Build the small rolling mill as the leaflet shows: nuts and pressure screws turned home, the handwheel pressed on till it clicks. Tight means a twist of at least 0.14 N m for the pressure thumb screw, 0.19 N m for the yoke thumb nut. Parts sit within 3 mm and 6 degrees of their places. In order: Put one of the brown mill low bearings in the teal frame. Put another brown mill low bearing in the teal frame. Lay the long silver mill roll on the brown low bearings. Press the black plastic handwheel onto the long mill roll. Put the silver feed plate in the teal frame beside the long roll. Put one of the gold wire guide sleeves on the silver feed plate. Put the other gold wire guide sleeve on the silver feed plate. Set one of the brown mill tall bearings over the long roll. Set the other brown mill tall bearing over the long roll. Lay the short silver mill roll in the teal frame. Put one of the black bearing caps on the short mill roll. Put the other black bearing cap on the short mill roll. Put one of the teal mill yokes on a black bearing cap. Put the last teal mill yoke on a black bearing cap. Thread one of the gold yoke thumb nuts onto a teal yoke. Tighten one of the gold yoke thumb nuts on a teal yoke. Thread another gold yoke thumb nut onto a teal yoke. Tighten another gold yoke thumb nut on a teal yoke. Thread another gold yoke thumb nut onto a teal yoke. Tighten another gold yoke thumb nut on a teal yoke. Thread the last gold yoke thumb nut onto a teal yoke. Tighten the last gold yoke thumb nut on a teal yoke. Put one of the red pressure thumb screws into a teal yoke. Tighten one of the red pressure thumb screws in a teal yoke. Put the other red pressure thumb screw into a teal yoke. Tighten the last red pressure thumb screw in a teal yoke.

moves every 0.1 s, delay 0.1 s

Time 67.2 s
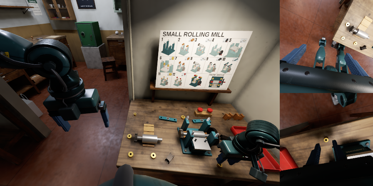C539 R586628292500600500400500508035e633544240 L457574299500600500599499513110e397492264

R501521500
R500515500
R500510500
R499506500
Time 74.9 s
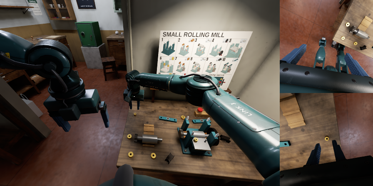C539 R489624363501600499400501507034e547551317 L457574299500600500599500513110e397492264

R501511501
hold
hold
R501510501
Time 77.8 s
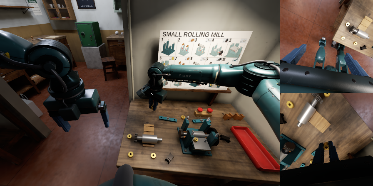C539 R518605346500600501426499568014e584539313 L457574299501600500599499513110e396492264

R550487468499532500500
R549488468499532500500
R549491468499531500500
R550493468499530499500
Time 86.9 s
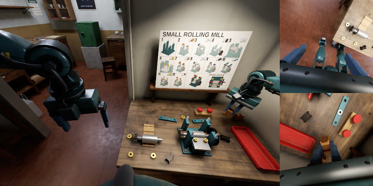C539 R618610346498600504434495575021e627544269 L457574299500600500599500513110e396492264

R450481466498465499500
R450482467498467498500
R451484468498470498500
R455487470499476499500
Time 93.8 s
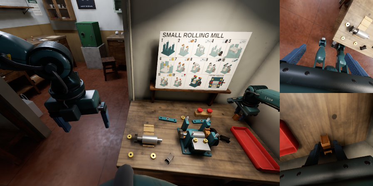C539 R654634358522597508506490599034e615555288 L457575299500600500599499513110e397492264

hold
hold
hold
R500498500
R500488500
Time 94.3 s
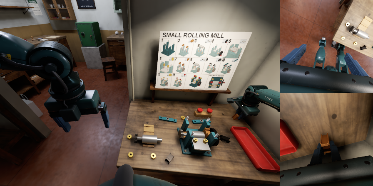C539 R654634358522597508506490599021e615555288 L457575299500600500599499513110e397492264

R500473500
R498455499
R494444498
R488439495499506500500
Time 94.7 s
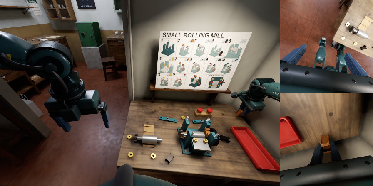C539 R654621358522597509506490599021e618550285 L457575299500600500599500513110e397492264

R481441492499513501500
R470450488499520501500
R459458484498525501500
R450472481497530501500e502490494
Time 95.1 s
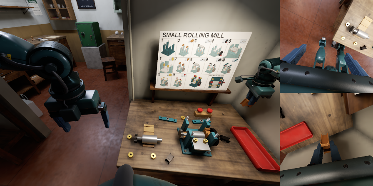C539 R644598354523597503526491596021e623542278 L457575299500600500599500513110e397492264

R444484479497533501500e500492499
R440493478498535501500
R438497477498536502500
R438499477498537503500
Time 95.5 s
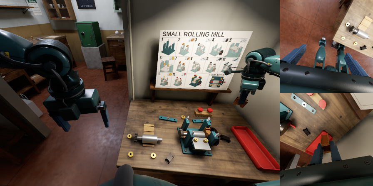C539 R621591345520598491567493574021e624538276 L457574299500600500599500513110e397492264

R438501478498537503500
R438501478498535502500
R437500478498534502500
R436500479499531503500e496498507
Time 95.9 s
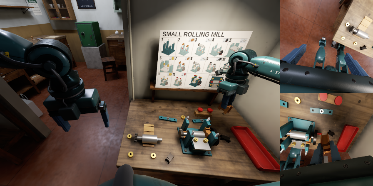C539 R595591336510598482595496531021e623539278 L457574299500600500599500513110e397492264

R438501480499527503500e495495508
R439503480499520502500
R439505480499514501500
R448511483499507501500
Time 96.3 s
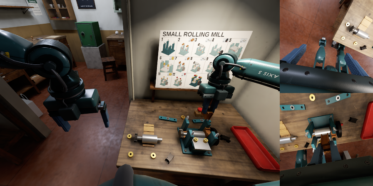C539 R570592327500598480600499497021e621538282 L457574299500600500599500513110e397492264

R459516486
R477519492500501501500
R491517497
R498511499
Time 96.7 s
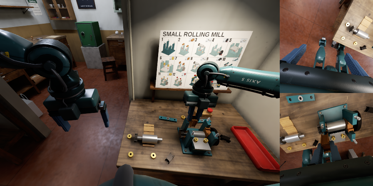C539 R556598322499598480600500492021e617539288 L457574299500600500599499513110e397492264

hold
R500500500
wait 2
R500500500
R499501500
R499503500
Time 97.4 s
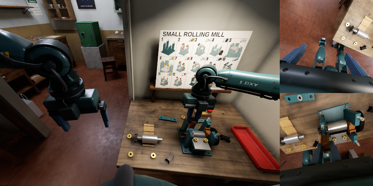C539 R556600322498598480600500492021e616540288 L457574299500600500599500513110e397492264

R500505500
R500505500
R500505500
R500505500
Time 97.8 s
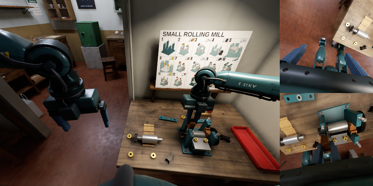C539 R556602322498598479600500492021e616541288 L457574299500600500599500513110e397492264

R500505500
R500505500
hold
hold
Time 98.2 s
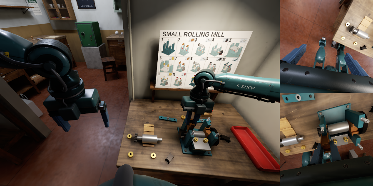C539 R556605322498598479600500492021e616541288 L457574299500600500599499513110e397492264

hold
R500513500
R500526500
R500532500
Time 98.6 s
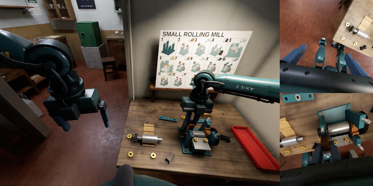C539 R556607322498598480600500493021e616542289 L457574299500600500599499513110e397492264

R500528500
R500519500500500500500e498502503
R500508500e498500502
R500502501e499500501
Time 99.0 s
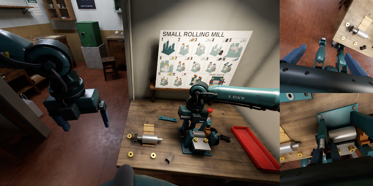C539 R556618322498598479600500493021e615545290 L457574299500600500599500513110e397492263

R500502500500500500510
R500501500500500500505
R500498500
R500489500
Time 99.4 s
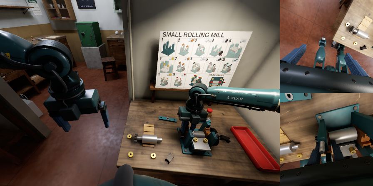C539 R556620322498598479600500493030e615546290 L457575299500600500599500513110e397492264

R499478500
R493468499
R484465498501500500540
R468479498504500499540
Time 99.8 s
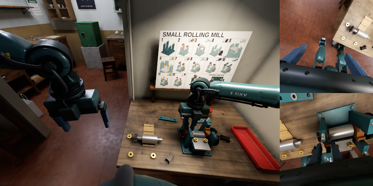C539 R555612322498598479600500493026e615544290 L457574299500600500599500513110e397492264

R454496498506500499540
R447507498506500499540e469500531
R447510498507500500540e466499530
R448513497508500500533
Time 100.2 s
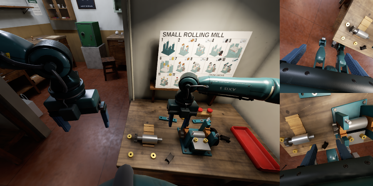C539 R538607321499599486600499493059e607542299 L457575299500600500599500513110e397492264

R450514497507500500500
R456516497506500500500
R465517499505500500500
R477516499503500500500
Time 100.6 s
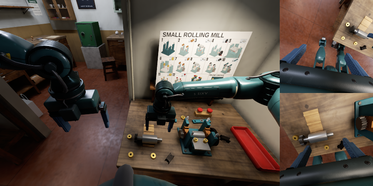C539 R518613320500600496600500493092e590544310 L457575299500600500599500513110e397492264

R488513499502500500500
R496508500
hold
R500500500
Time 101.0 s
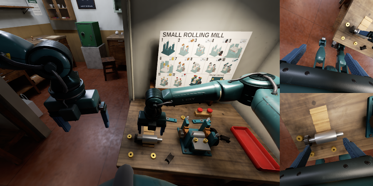C539 R511619319500600500600500492092e584547313 L457575299500600500599500513110e397492264

hold
R500501500
R500510500
R500520500
R499524500
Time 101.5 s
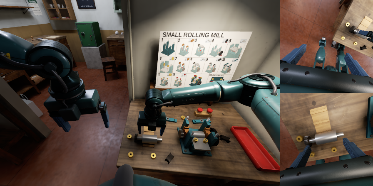C539 R511620319500600500600500492092e584548313 L457575299500600500599499513110e397492264

R500521500
R500515500
R500510500e500503500
R500506500e498500501
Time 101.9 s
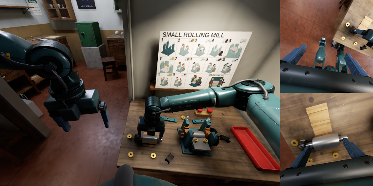C539 R511629319500600499600500493092e583553313 L457575299500600500599499513110e397492264

R500503500
R500501500
hold
R500500500500500500460
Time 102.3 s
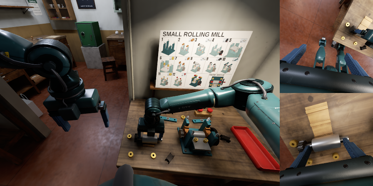C539 R511630319500600500600500493092e582552313 L457574299500600500599499513110e397492264

R500500500500500500460
R500500500500500500460
R500500500500500500460
R500500500500500500460
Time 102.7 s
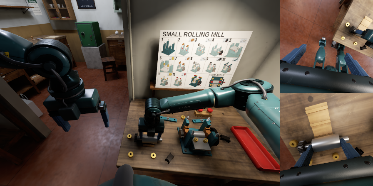C539 R511630319500600500600500493076e582552313 L457574299500600500599499513110e397492264

R500500500500500500490
R500495500500500500490
R500485500500500500490
R500469500
R500453501
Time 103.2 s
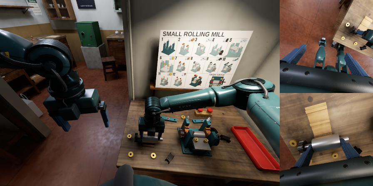C539 R511627319501600499600499493076e582551312 L457574299500600500599500513110e397492263

R505444500
R511444501
R520449501e524474488
R528457501e528478484
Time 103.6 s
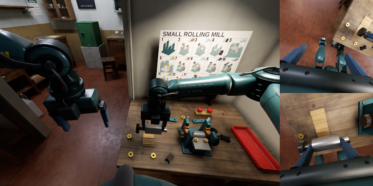C539 R514606319500600499600500493076e587542311 L457574299501600500599499513110e397492263

R537465501e535484478
R544474501e539491473
R549484501e541497468
R550491502e540501465
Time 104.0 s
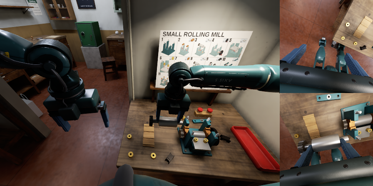C539 R531594320500600500600500493076e601535303 L457574299501600500599499513110e397492263

R550496501e537503463
R552498501e534506461
R550500501e530507461
R550504501e526508461
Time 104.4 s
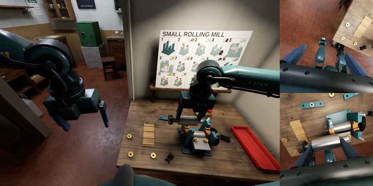C539 R552594321500600500600500493076e616537287 L457574299501600500599499513110e396492263

R543510501e519507467
R531518500
R516519501
R505516500
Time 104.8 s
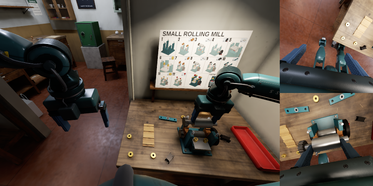C539 R568600321500600500600499493076e625540274 L457574299500600500599500513110e396492263

R500509500
R499503499
R499498500500500501500
hold
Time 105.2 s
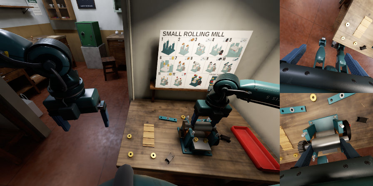C539 R569604321501600500600499493076e625542273 L457574299500600500599500513110e396492263

hold
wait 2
R499499499
R499501499
R500503499
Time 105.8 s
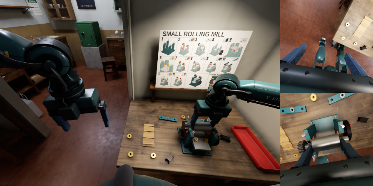C539 R568605321500600500600500493076e625542273 L457574299500600500599500513110e396492263

R500503500
R500503500
R499502500
R499502500
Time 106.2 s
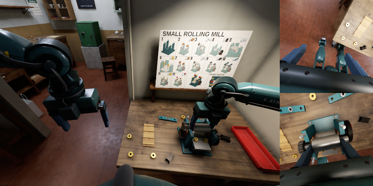C539 R569608321500600499600500493076e625542273 L457574299500600500599500513110e396492263

R500502499
R500502499
R500502499
R499502500
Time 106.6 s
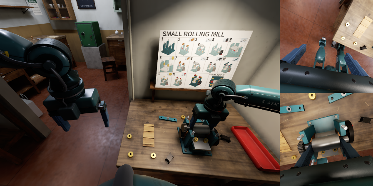C539 R569610321500600499600500493076e625543273 L457574299500600500599500513110e396492263

R499503500
R499503500
R500501499
hold
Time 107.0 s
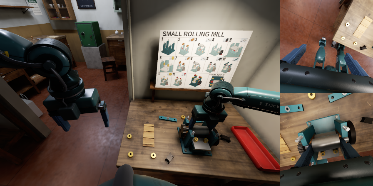C539 R568612321500600500600500493076e625543274 L457574299500600500599500513110e397492263

R500499499
hold
hold
R500497500
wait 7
R500500499500500500510
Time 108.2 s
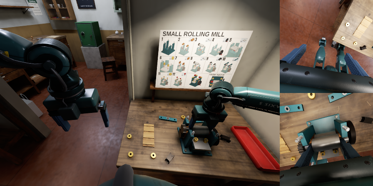C539 R569612321500600499600500493076e625543274 L457574299500600500599500513110e397492263

R500500499500500500508
R500500499
hold
R500498500
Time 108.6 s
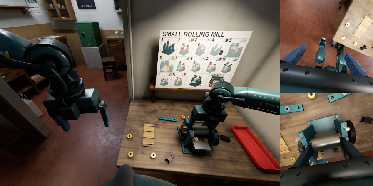C539 R569612321500600499600500493084e625543274 L457574299500600500599499513110e397492264

R500487500
R496476497500500500460
R483470489501502500460
R468472479500506500465
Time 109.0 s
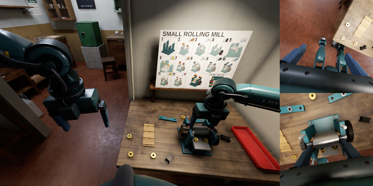C539 R568607321500600499600500493075e625542274 L457574299500600500599500513110e397492263

R455482471500514500500
R450495468500523500500
R448505466500529500500e477496537
R450513466499532500500e471498541
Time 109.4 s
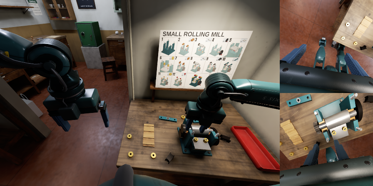C539 R551599310500600501596500473040e621540282 L457574299500600500599500513110e397492264

R454525469499531501500e465506541
R462537474500528501500
R474542483500520501500
R485541490500512501500
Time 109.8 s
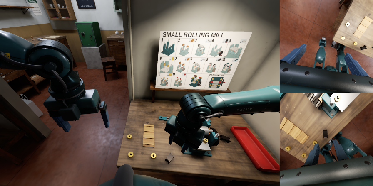C539 R533609297500600500576500435040e607544298 L457575299500600500599500513110e397492264

R494532496
R498522499500501500500
R499511500
hold
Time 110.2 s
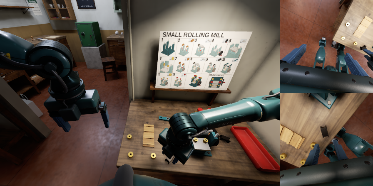C539 R529623294500600500569500428040e602552302 L457575299500600500599500513110e397492264

hold
R501501500
R501510500500501500500e499502501
R501520501
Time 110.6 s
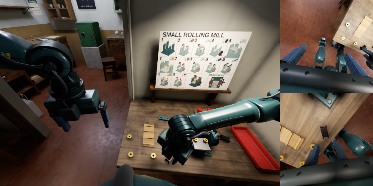C539 R529624294499600500569500428040e602553302 L457575299500600500599500513110e397492264

R500523501
R500521500
R500515500
R500510500
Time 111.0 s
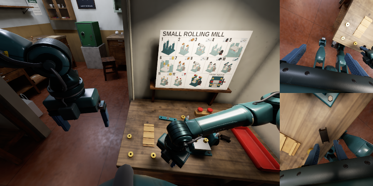C539 R529633294500600499569500427040e601556302 L457574299501600500599499513110e397492263

R500506500
R500504500500500500460
hold
hold
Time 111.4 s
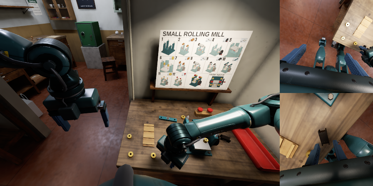C539 R529635294500600499569500427033e600558302 L457574299500600500599499513110e397492263

hold
hold
hold
R500497500
R500487500
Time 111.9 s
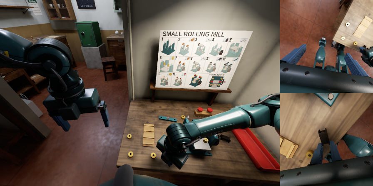C539 R529635294500600499569500427021e600558302 L457574299500600500599500513110e397492263

R500473500
R501455501500497500500e506473500
R503442502500492500500e508464498
R507438505500484500500
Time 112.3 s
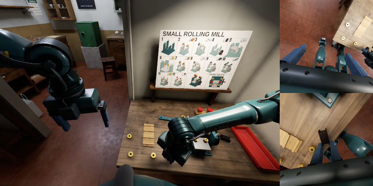C539 R529624294499600500570500428021e602552302 L457574299500600500599500513110e397492263

R512440509499475500500
R522448518499469500500
R532458526500467499500
R541476533500469500500
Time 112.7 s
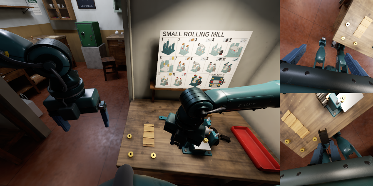C539 R534600299499600500589501455021e610539296 L457574299501600500599499513110e397492264

R545493536500473500500
R541509532500483500500
R532518525501492499500
R518520514501497499500
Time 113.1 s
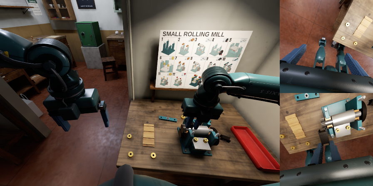C539 R551595313499600499599501490021e620539282 L457574299500600500599499513110e396492263

R506518506
R500511501
R499504500
hold
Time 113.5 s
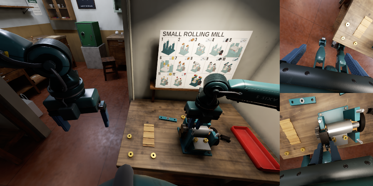C539 R556602317500600500600500492021e622542280 L457574299500600500599499513110e397492263

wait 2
R500501500
hold
R500503500
R499505500
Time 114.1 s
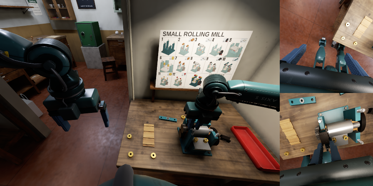C539 R556603317500600500600500492021e622542281 L457574299500600500599500513110e397492263

R499506500
R500506500
R501505500e500499499
R500505500e500497500
